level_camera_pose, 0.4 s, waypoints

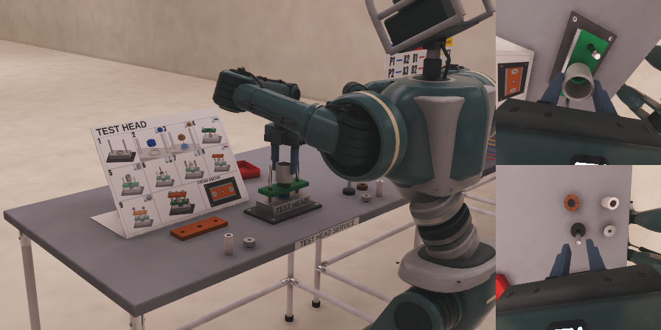R 316 522 1726, 0 100 -1, 67 -1 -74, 28. L 105 500 1584, 0 100 0, 80 0 -60, 49. Base. Camera 628, 0 30 95, 100 0 0
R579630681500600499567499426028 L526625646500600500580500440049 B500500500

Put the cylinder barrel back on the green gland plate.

R579633681500600500567499426028 L526626646500600500576500435040
